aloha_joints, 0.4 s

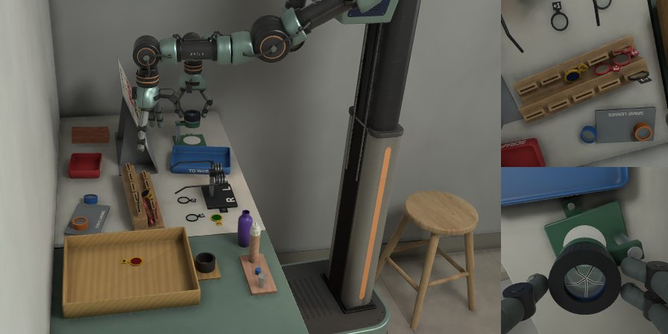R joints 3 3 88 2 -91 20, 433 -255 116, 0 0 -100, 94 -34 0, 57, tips 0 -37 145, 12 37 147, -12 37 147. L joints 49 -13 38 -9 -88 -105, 636 103 236, 0 0 -100, 43 90 0, 126, tips 0 75 145, 12 -74 147, -12 -74 147. Torso joints 945. Base. Camera 887 1695 1065, -28 -82 -50, -95 29 6
[0.858, -0.232, 0.662, -0.155, -1.536, -1.836, 1.00, 0.000, 0.075, 0.145, 0.012, -0.074, 0.147, -0.012, -0.074, 0.147, 0.045, 0.046, 1.544, 0.043, -1.588, 0.342, 0.45, 0.000, -0.037, 0.145, 0.012, 0.037, 0.147, -0.012, 0.037, 0.147, 0.945, 0.000, 0.000, 0.000]

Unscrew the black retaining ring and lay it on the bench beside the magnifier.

[0.858, -0.232, 0.662, -0.155, -1.536, -1.836, 1.00, 0.000, 0.075, 0.145, 0.012, -0.074, 0.147, -0.012, -0.074, 0.147, 0.045, 0.043, 1.543, 0.040, -1.585, 1.152, 0.43, 0.000, -0.035, 0.145, 0.012, 0.034, 0.147, -0.012, 0.034, 0.147, 0.945, 0.000, 0.000, 0.000]
